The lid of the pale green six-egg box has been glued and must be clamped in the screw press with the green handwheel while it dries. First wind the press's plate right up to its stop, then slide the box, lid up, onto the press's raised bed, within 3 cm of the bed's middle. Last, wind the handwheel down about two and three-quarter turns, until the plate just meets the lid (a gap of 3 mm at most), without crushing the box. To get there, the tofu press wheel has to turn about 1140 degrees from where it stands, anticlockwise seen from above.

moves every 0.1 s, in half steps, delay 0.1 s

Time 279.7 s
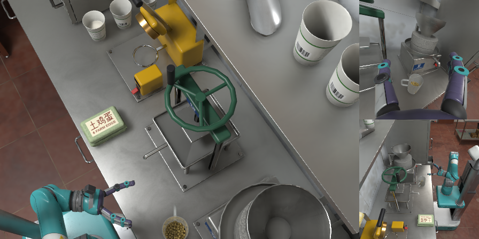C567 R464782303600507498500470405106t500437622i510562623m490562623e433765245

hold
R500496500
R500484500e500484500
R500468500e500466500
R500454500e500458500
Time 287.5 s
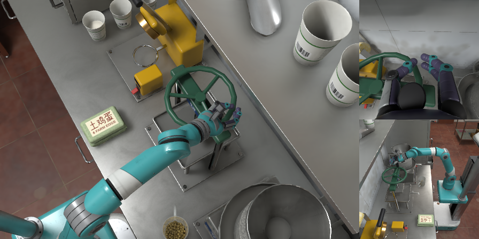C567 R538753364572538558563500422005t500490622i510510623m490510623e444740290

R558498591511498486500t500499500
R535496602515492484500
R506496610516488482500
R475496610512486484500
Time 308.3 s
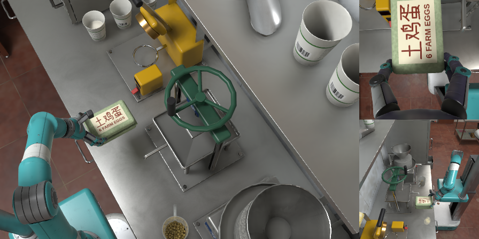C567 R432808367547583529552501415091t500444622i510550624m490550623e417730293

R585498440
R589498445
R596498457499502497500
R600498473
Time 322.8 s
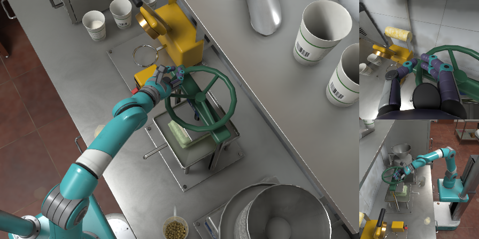C567 R497753395549539578585499447005t500490622i510510623m490509623e434731293

R575500583514500492500
R590496564518504490500
R601494535519508488500
R608494509519512488500
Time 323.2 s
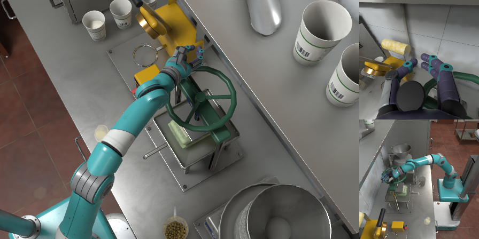C567 R513752411552528581584500446005t500490622i510510623m490509623e446742310

R611494478516516489500
R605494450510518492500
R586496427504518498500
R569500413498518503500
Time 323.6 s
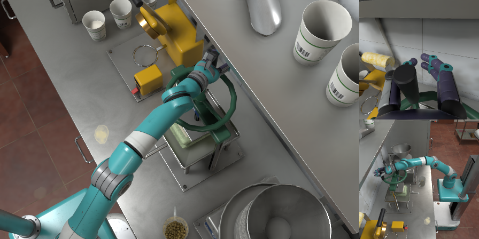C567 R535751405563518576577500436006t500489622i510510623m490509623e456751314

R550502402490518508500
R531502392488518511500t500501500
R507502388487516513500
R488504388486514515500
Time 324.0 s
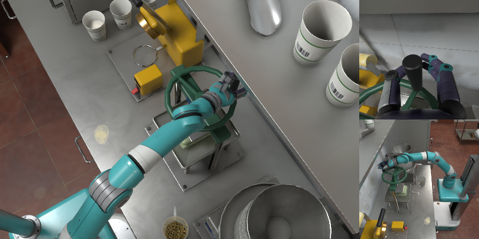C567 R545752384571527565568500427007t500488623i510510623m490509623e457745304

R466504396489512514500t500502499
R446504406490510512500
R425504424492504509500
R412502444496500507500t500503499
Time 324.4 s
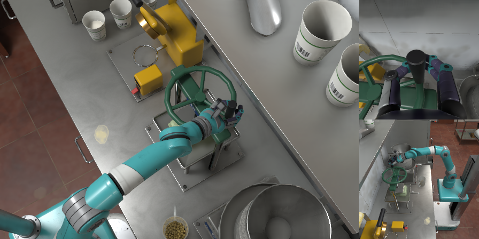C567 R536753362573538557562500422007t500488623i510510623m490509623e445733291

R410502469497496505500
R414500490498492503500t500503499
R426500508499490502500t500501500m500495498
R437500517499488502500t500499500m500494497
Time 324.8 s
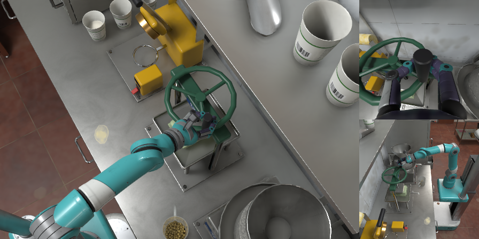C567 R517753356570540560565500424007t500491622i510510623m490514625e430728279

R450500523499490502500m500494497
R462500523499492502500m500494497
R473502521499492502500m500495498
R481500514500494500500m500495499
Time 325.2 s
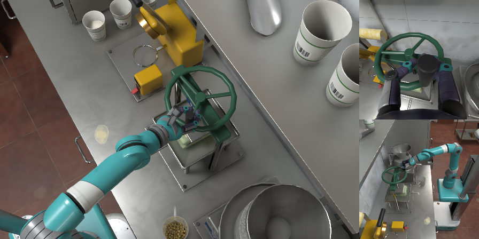C567 R508753361565541564570500429006t500490622i510510623m490510622e426727276

R489500510
hold
Rm500497500
Rm500498500
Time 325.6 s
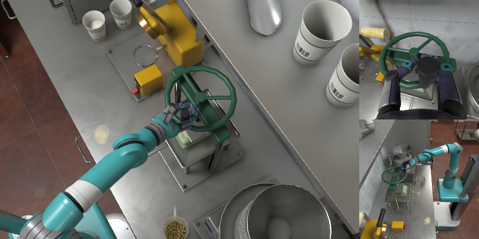C567 R506753362564540565571500430005t500489622i510510623m490508622e425727276

Rt500495500i500505500m500503500
R506500499t500487500i500513500m500514500
R510500499t500479500i500521500m500523500
R511500498t500475500i500526500m500530500
R511500498t500473500i500528500m500530500
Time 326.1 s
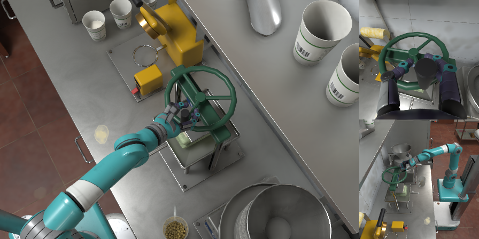C567 R507753362564540565571500430026t500479622i510520623m490518623e426727277

R511500498t500472500i500529500m500528500
R509500496i500521499m500520500
R495492485t500487499
R477484473
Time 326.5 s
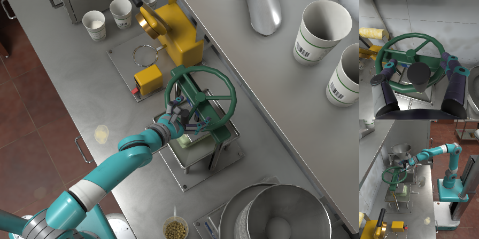C567 R509753362564540565571500430090t500447623i510552624m490552624e427727277

R462476462
R457472456499498502500t500499500
R454470452494498506500t500501500
R454468452489500510500t500501500
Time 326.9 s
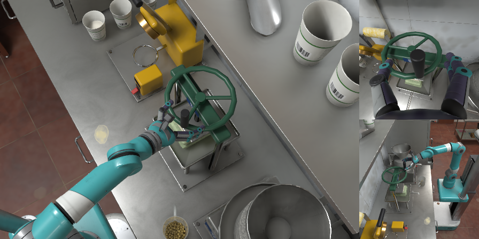C567 R502749354564540566572500430100t500442622i510556623m490556624e419727270

R457470456487500513500
R462474462487500513500
R469478466488500511500
R473482471489500510500
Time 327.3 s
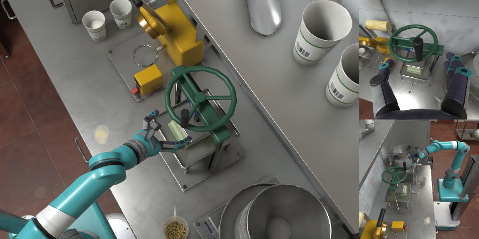C567 R492743345560550562572500430099t500443622i510556623m490556624e413728264

R477484476493500507500
R483488482495500504500
R492494490498500503500
R497498498
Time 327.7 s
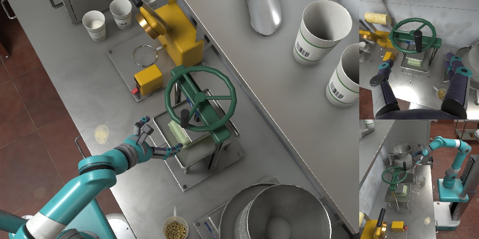C567 R487739339557557559572500430099t500443622i510556623m490556624e411729261

hold
hold
hold
hold
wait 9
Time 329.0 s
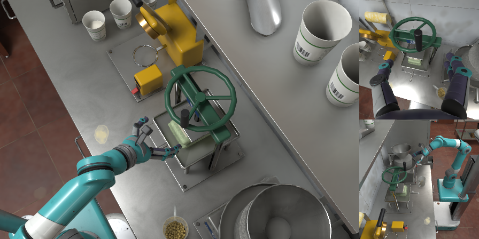C567 R487739339557557559572500430099t500443622i510556623m490556624e411729261

hold
hold
hold
hold
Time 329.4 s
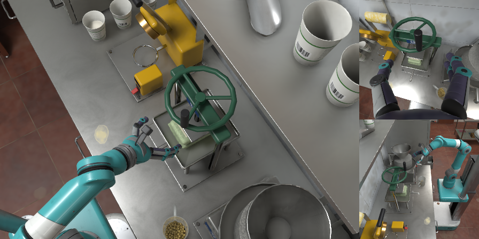C567 R487739339557557559572500430099t500443622i510556623m490556624e411729261

done
